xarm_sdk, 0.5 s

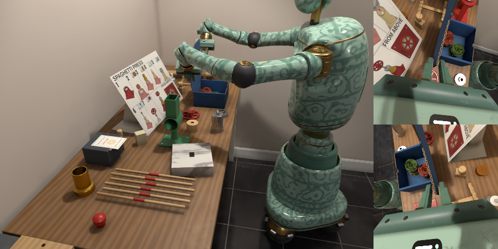R 654 -123 181, -1 63 -77, 100 2 1, 19. L 630 170 182, 9 -64 -77, -99 -14 0, 16. Base. Camera 245 1372 659, 28 -82 -50, -95 -31 -3
right.set_servo_cartesian([653.5, -123.3, 180.9, 179.6, -39.4, 91.3])
right.set_gripper_position(148)
left.set_servo_cartesian([629.6, 169.9, 182.2, 180.0, -40.0, -81.9])
left.set_gripper_position(127)
base.move(0.0, 0.0, 0.0)

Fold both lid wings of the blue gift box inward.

right.set_servo_cartesian([630.8, -120.5, 181.7, 179.3, -39.8, 71.1])
right.set_gripper_position(79)
left.set_servo_cartesian([606.7, 162.8, 182.5, 180.0, -39.9, -61.6])
left.set_gripper_position(65)
base.move(0.1, 0.0, 0.0)
